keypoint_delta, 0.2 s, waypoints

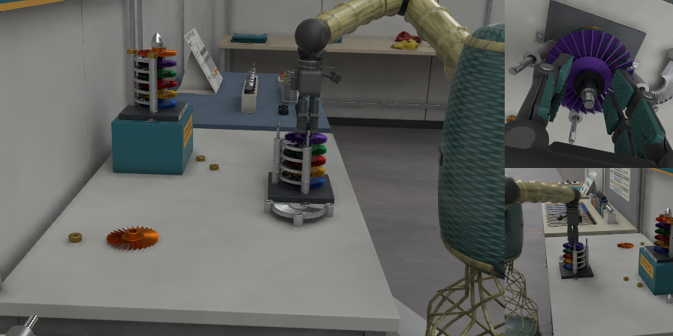R 156 394 1640, 0 100 1, -2 1 -100, 47. Base. Camera 579, 1 30 95, 100 -3 0

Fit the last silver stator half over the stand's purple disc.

R500480500 B500500500
